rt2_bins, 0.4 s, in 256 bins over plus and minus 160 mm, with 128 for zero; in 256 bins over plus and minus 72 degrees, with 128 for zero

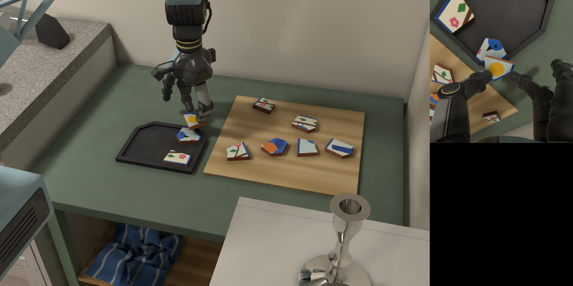R 712 -135 848, 1 -1 -100, 65 76 0, 30, tips 0 -29 176, 30 98 175, 0 24 179, -30 95 176. Camera -246 -537 1587, 73 27 -63, 32 -95 -3

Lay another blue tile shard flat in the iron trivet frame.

0 100 183 125 128 128 190 230 128 128 128 128 127 128 128 128 128 128 128 128
